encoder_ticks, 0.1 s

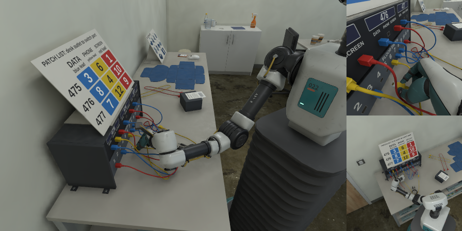R joints 33 -2 69 -54 -92 133, 566 -366 85, 53 -36 -77, -57 -82 0, 2, tips 15 34 124, 16 58 126, 7 45 63, -10 42 56, -22 42 51. Torso joints 376. Base. Camera 726 240 683, -39 -71 -58, -87 49 0
2425,2021,2828,1432,997,3561,2,15,34,124,16,58,126,7,45,63,-10,42,56,-22,42,51,376,0,0,2048

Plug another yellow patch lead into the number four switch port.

2452,2036,2784,1447,1013,3572,0,16,50,119,19,41,119,7,45,62,-10,43,56,-21,41,52,376,0,0,2048
